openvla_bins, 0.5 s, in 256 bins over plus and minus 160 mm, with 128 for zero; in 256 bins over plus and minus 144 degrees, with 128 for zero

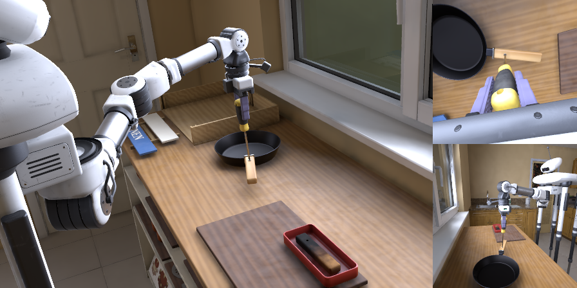R 80 -91 1520, 14 91 40, 32 34 -89, 33. Base. Camera 760, -12 -91 -40

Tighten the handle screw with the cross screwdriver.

129 128 129 136 180 151 55 128 128 128
